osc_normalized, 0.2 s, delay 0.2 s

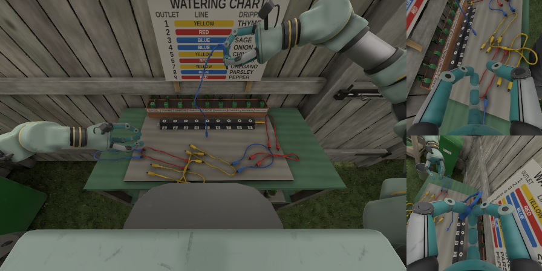R 531 -62 456, 20 90 -38, 98 -21 1, 7, tips 0 -24 131, 5 -1 132, -5 -1 131. L 408 253 217, 43 -70 -58, -85 -52 0, 17, tips 0 34 146, 8 -4 147, -7 -3 146. Base. Head 0 53. Camera 100 1 635, 60 0 -80, 0 -100 0

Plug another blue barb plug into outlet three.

[0.000, 0.000, 0.000, 0.000, 0.000, 0.000, 0.71, 0.000, 0.000, 0.000, 0.000, 0.000, 0.000, 0.000, 0.000, 0.000, 0.000, 0.000, 0.000, 0.000, 0.000, 0.000, 0.77, 0.000, 0.000, 0.000, 0.000, 0.000, 0.000, 0.000, 0.000, 0.000, 0.000, 0.000, 0.000, 0.000, 0.000]
